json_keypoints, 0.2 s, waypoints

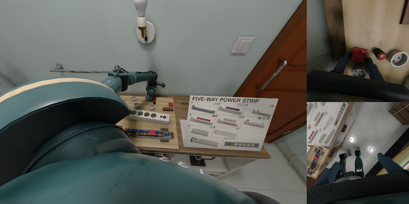R 367 -196 437, 0 0 -100, 0 -100 0, 110. L 505 529 25, -1 0 -100, -86 -51 0, 52. Base. Head 47 45. Camera 85 60 601, 48 52 -70, 73 -68 0
{"right": {"points": [367.5, -195.7, 557.3, 367.5, -130.6, 437.3, 367.5, -260.6, 437.3]}, "left": {"points": [505.8, 528.6, 144.6, 474.3, 510.2, 24.8, 536.0, 546.9, 24.4]}, "base": [0.0, 0.0, 0.000], "head": [0.824, 0.778]}

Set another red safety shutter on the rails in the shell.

{"right": {"points": [367.6, -195.6, 557.0, 367.5, -130.6, 437.0, 367.5, -260.6, 437.0]}, "left": {"points": [505.7, 528.6, 144.6, 490.9, 520.2, 24.7, 519.3, 537.1, 24.5]}}
